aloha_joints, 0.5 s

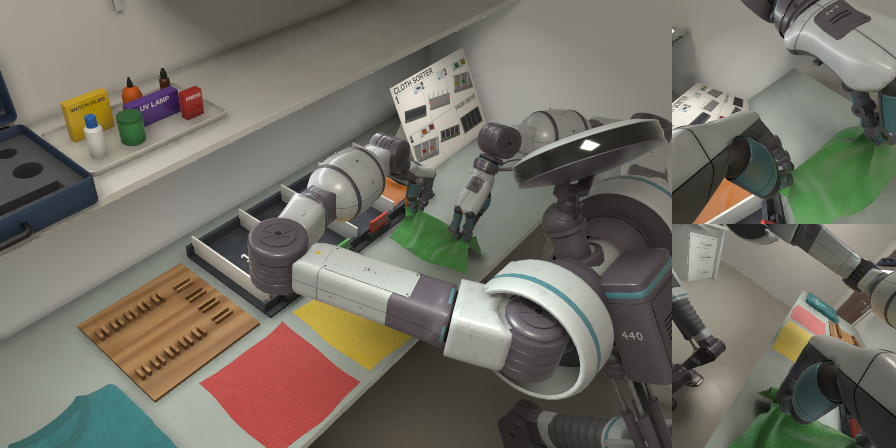R joints 103 75 -65 139 109 -64 -33, 448 -175 106, 0 2 -100, -3 100 2, 0, tips 14 51 152, 26 61 154, 5 64 156. L joints 126 25 -90 108 95 -51 -6, 613 -174 109, 0 -3 -100, -3 100 -3, 0, tips 22 -51 153, 31 -66 155, 6 -62 154. Torso joints 310. Base. Camera -143 965 1131, 53 -57 -63, -72 -69 2
[2.199, 0.440, -1.572, 1.889, 1.665, -0.898, -0.113, 0.00, 0.022, -0.051, 0.153, 0.031, -0.066, 0.155, 0.006, -0.062, 0.154, 1.798, 1.316, -1.129, 2.431, 1.906, -1.116, -0.570, 0.00, 0.014, 0.051, 0.152, 0.026, 0.061, 0.154, 0.005, 0.064, 0.156, 0.310, 0.000, 0.000, 0.000]

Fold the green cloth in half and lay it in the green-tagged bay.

[2.228, 0.468, -1.554, 1.900, 1.713, -0.923, -0.132, 0.00, 0.024, -0.075, 0.143, 0.029, -0.049, 0.148, 0.006, -0.055, 0.150, 1.840, 1.276, -1.102, 2.439, 1.924, -1.147, -0.500, 0.00, 0.024, 0.075, 0.142, 0.028, 0.043, 0.147, 0.006, 0.054, 0.149, 0.310, 0.000, 0.000, 0.000]
